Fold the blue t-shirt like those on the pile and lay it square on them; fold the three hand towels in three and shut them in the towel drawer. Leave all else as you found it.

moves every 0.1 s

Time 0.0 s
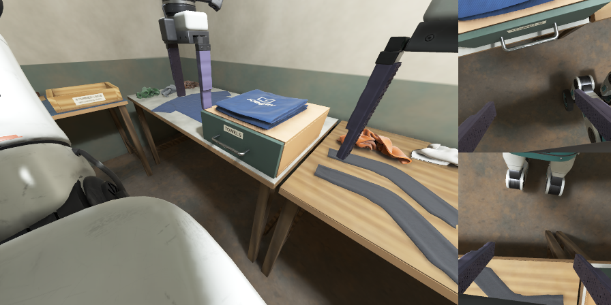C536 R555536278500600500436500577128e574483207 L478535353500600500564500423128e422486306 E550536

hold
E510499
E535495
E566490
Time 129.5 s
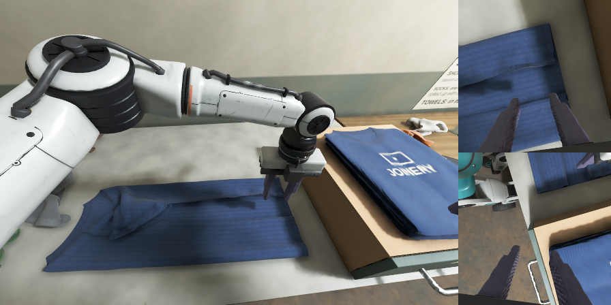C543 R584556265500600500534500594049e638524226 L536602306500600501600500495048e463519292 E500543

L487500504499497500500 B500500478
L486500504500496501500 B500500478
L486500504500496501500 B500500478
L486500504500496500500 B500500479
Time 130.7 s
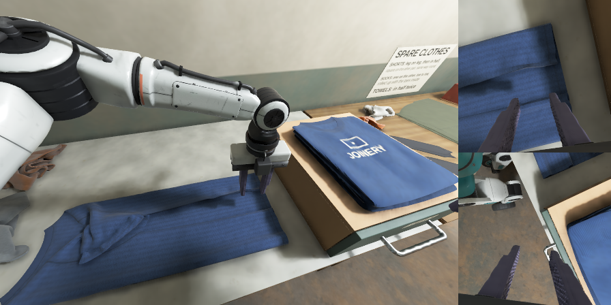C543 R584555266500600500533500594049e638523226 L519602311500600500599500511048e448515294 E500543

R500499502500498500500 L495500501
L496500501500499500500
R501500500
R500500500 L499500500
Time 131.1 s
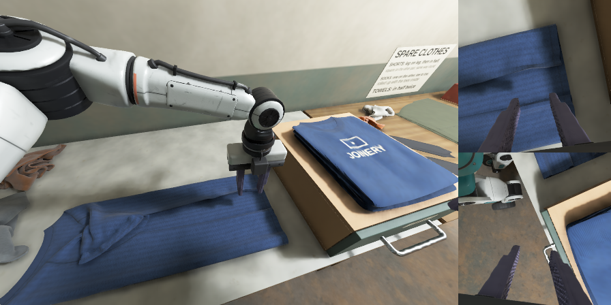C543 R585555266500600500531500595049e638523226 L518602311500600500599500512048e447515294 E500543

hold
hold
hold
L507503501500498500500
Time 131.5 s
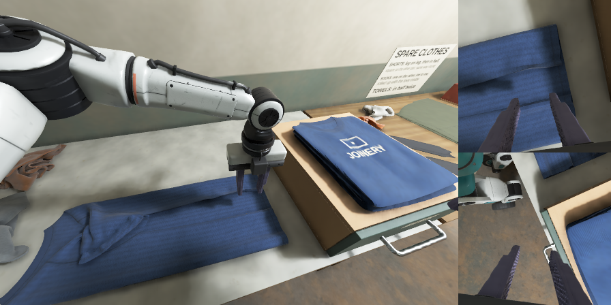C543 R585555266500600500531500595049e638523226 L518602311500600500599500513048e447515294 E500543

L514508503500497500500
L520514505500495500500
L523519506500493500500
L522522505500494500500
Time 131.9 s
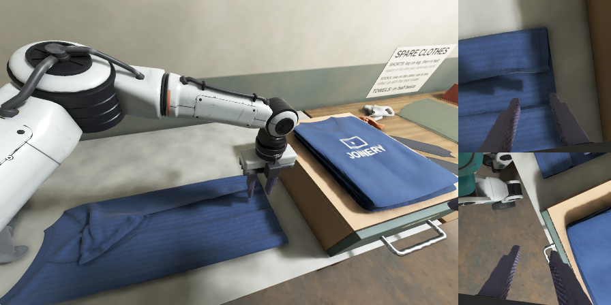C543 R585555266500600500531500595049e638522226 L527609313500600500598500521048e456520295 E500543

L518524504500496500500
L513521503
L508516502
L504509502
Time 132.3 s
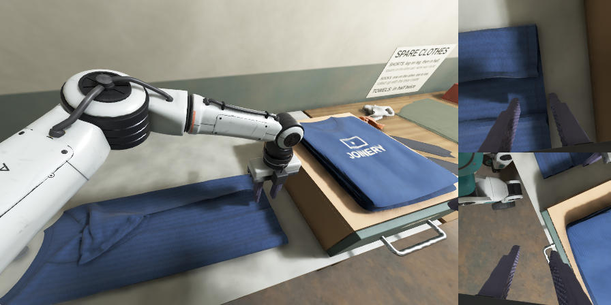C543 R585555266500600500531500595049e638522226 L532618314500600499597501523048e463527295 E500543

hold
hold
hold
L500502500
L499504499500499500500e501497499
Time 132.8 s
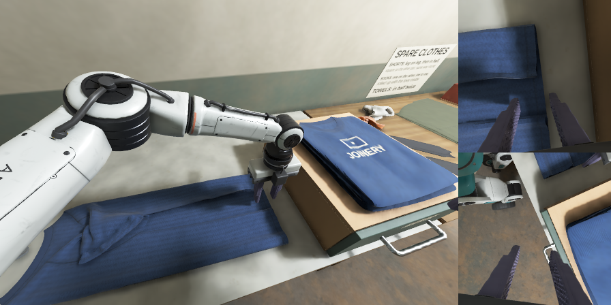C543 R585555266500600500531500595049e638523226 L532618314500600500597500523048e463528295 E500543

L499507499e501501500
L499509499e501505501
L499510500e500506501
L499510499e500503500
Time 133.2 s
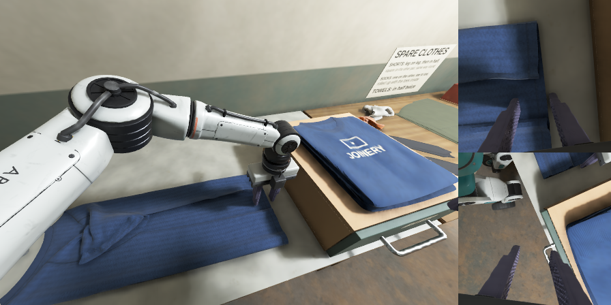C543 R585555266500600500531500595049e638523226 L532622314500600500597500524048e463530295 E500543

L499508499e501502500
L499505500e498502500
L499503500
hold
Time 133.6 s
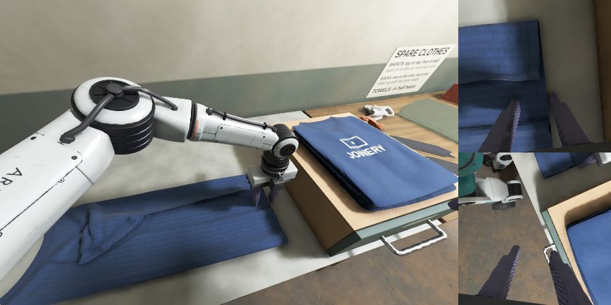C543 R585555266500600500531500595049e638522226 L531624314500600500597500524048e464530295 E500543

L500503500
hold
L499503500500500500494
L498503499
L497503499500500499488
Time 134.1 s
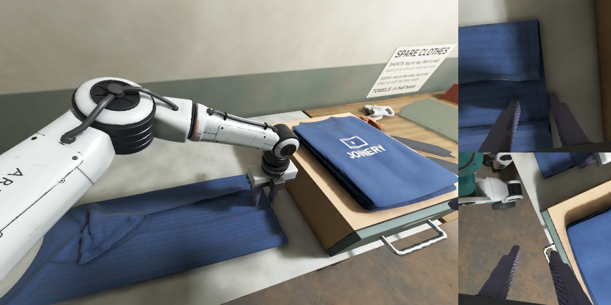C543 R585555266500600500531500595049e638522226 L531624314499600500597501524045e464530295 E500543

L496503499
L497503499500501500493
L497503499
L497503499500500499494
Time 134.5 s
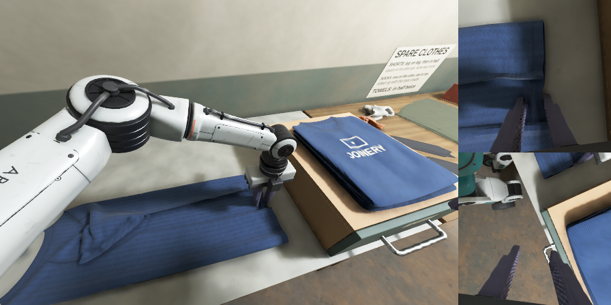C543 R585555266500600500531500595049e638522226 L530624314499600500597501524029e462529295 E500543

L496503499
L496503499500500500494
L496503499
L496503499500500500493
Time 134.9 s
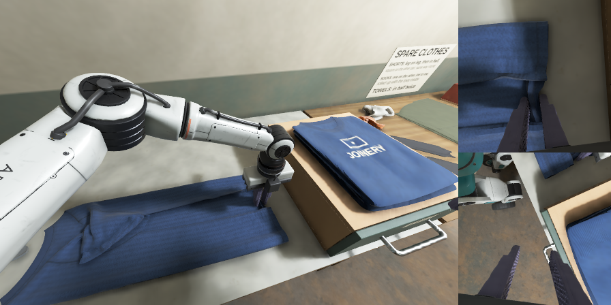C543 R585555266500600500531500595049e638522226 L528623313500600500597500524018e461529295 E500543

L496503499
L496503499499500500495
L495503499
L496503499500500500500
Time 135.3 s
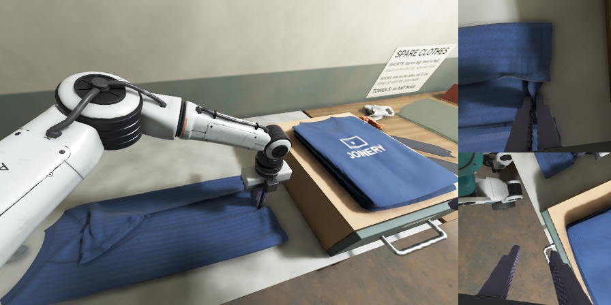C543 R585555266500600500531500595049e638522226 L527623313500600500597500524007e459529296 E500543

L495503499
L495503499
hold
hold
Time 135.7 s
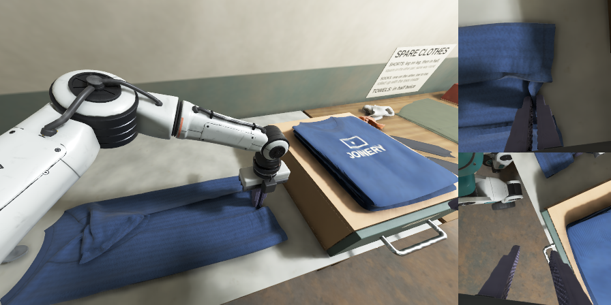C543 R584555266500600500531500595049e638522226 L526623313500600500597499524007e458528296 E500543

hold
hold
L495498499
L491492498
L489485498
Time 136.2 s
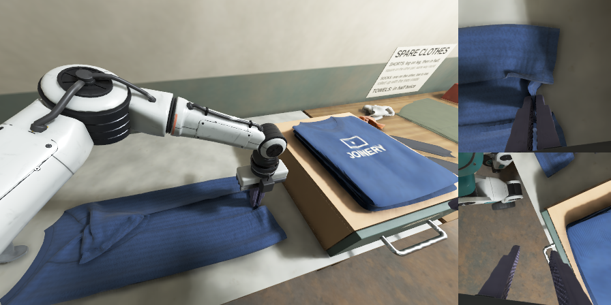C543 R585555266500600500531500595049e638522226 L523621312500600500597500524006e456526296 E500543

L487480497
L485478496
L484478496e483482498
L484479496e482482497
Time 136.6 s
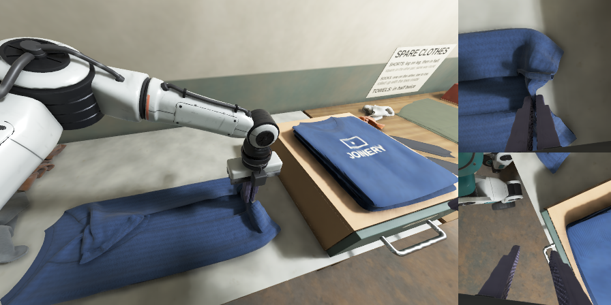C543 R585555266500600500531500595049e638523226 L517612310500600500597499524006e448520296 E500543

L484480496500500499500e480485497
L483480496e478486496
L483480496500500499500e479487495
L483480496500500499500e478487494
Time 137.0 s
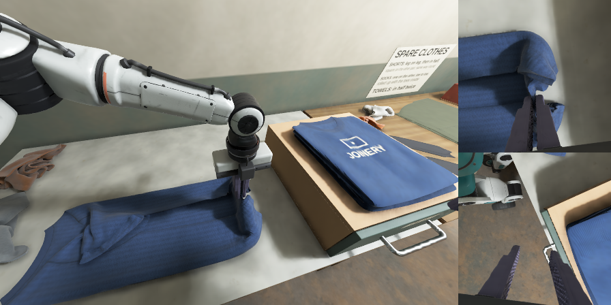C543 R585555266500600500531500595049e638522226 L509603309503600501597497524006e439513294 E500543

L483480496500500499500
L482481496500500499500
L482481496500500499500
L482481495500500499500
